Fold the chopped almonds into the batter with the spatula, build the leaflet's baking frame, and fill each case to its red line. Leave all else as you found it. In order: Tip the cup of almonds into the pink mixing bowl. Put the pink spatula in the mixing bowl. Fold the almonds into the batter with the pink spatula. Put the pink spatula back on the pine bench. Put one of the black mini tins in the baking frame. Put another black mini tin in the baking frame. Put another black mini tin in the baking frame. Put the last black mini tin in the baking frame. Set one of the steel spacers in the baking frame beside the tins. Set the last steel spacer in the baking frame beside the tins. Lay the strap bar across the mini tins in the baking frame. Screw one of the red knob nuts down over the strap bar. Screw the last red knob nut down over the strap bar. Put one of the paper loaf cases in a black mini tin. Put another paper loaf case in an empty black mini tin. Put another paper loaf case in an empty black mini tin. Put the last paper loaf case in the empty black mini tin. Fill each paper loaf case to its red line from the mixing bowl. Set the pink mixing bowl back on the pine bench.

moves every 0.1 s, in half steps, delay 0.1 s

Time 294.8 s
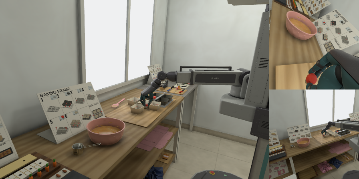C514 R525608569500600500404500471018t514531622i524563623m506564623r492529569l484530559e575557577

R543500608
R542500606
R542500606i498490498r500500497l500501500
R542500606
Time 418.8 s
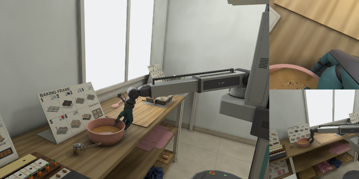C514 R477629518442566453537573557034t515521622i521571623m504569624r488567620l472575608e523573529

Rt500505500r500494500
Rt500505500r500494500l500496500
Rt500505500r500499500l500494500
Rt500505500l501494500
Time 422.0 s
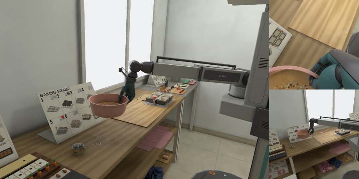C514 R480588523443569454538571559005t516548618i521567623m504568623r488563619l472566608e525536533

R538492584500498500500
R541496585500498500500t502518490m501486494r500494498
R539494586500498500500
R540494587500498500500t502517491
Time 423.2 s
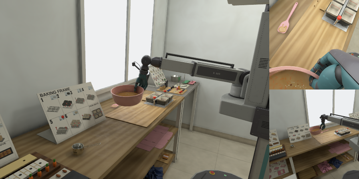C514 R505586579452577459540561569004t516547618i521566622m504567622r487562619l472566608e547533578

R542494587500498500500
R541494585502498499500
R539494586502498499500
R539494586500498500500
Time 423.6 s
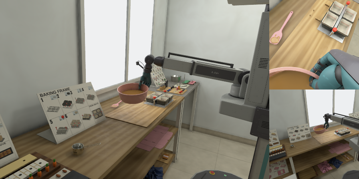C514 R514586597454580462540557572004t515547619i521566622m504567622r487563619l472566608e553533591

R541494585500498500500
R541494585500498500500
R539494586500498500500
R539492586500498500500
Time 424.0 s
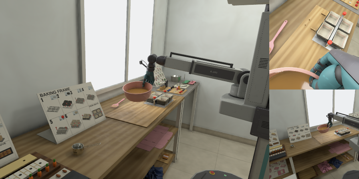C514 R521586613457582463540554574004t515547619i521566622m504567622r487563619l472566608e558533601

R541492585500498500500
R541494585500498500500
R541494585500498500500t502516492r501493497
R541494585500500500500
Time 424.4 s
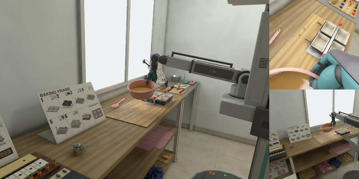C514 R530586633459585466540550577004t515547619i521565622m504567622r487563619l472566608e566533618

R541494585500500500500
R541494585499498498500
R541494585499498498500
R541494585500498500500
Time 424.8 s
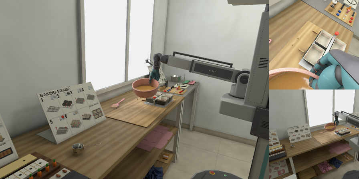C514 R538586651462587468540546579005t515546619i521565622m504566622r488562618l472566608e571533632

R541494585500498500500
R541492585500498500500
R541492585500498500500
R541494585500498500500r501495498
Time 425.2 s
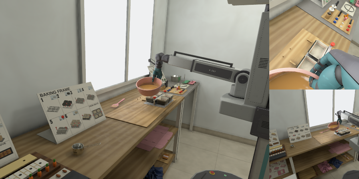C514 R545585667464589471540543581005t515546619i521565622m504566622r488562618l472566608e576533643

R541494585500498500500t503517492
R541494585500498500500
R541494585499498498500
R541494585499500498500
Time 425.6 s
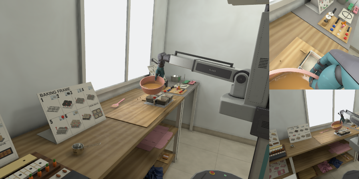C514 R555586687467591474539538584005t515546619i521565622m504566622r488562618l472566608e583533661

R541492585500500500500
R540492583500498500500
R537502577500498500500
R532520565498498501500
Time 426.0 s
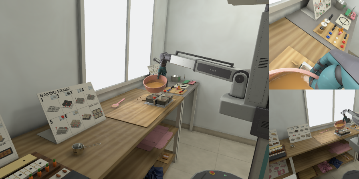C514 R563586705470593477539534586005t515546619i521565622m504566622r488562618l472566608e588534675

R523530545
R512528521496500502500
R504516505
hold
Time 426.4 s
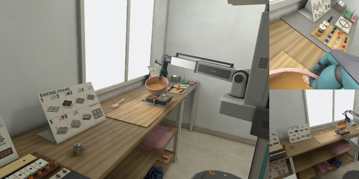C514 R567593714471593478538532586005t515546619i521565622m504566622r488562618l472566608e590540680

hold
hold
R501494502
R501494502493500503500
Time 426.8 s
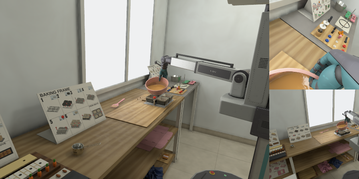C514 R567593713471593478539532587005t515546619i521565622m504566622r488562618l472566608e590540679

R503494501491500504500
hold
hold
Rt503518491m501488496r500496499
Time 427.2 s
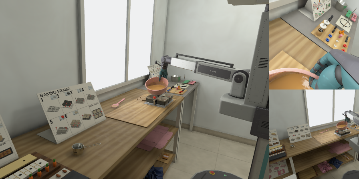C514 R567593713471593477538533586005t515546619i521565622m504566622r488562618l472566608e590540680

hold
hold
hold
hold
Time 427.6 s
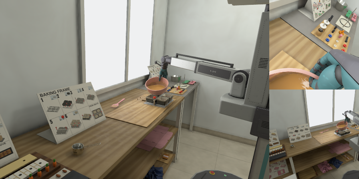C514 R567593713471593477538533586005t515546619i521565622m505566622r488563618l472566608e590540680

hold
hold
hold
hold
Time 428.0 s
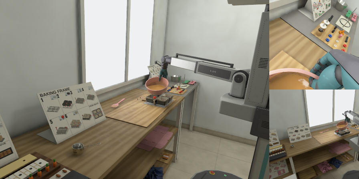C514 R567593713471593477538533586005t515546619i521565622m505566622r488563618l472566608e590540680

hold
hold
hold
hold
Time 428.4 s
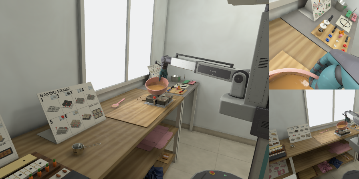C514 R567593713471593477538533586005t515546619i521565622m505566622r488563618l472566608e590540680

Rr500494498
hold
hold
hold
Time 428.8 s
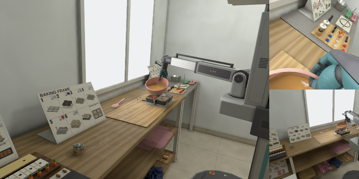C514 R567593713471593477538533586005t515546619i521565622m505566622r487562618l472566608e590540680

hold
hold
hold
hold
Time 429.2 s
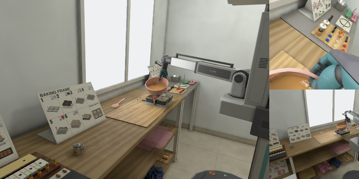C514 R567593713471593477538533586005t515546619i521565622m505566622r487562618l472566608e590540680

hold
hold
hold
hold
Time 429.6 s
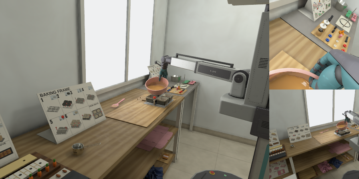C514 R567593713471593477538533586005t515546619i521565622m505566622r487562618l472566608e590540680

hold
hold
hold
hold
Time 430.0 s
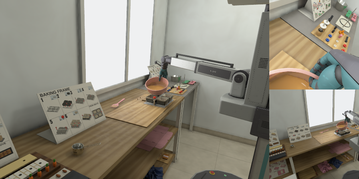C514 R567593713471593477538533586005t515546619i521565622m505566622r487562618l472566608e590540680

hold
hold
hold
hold
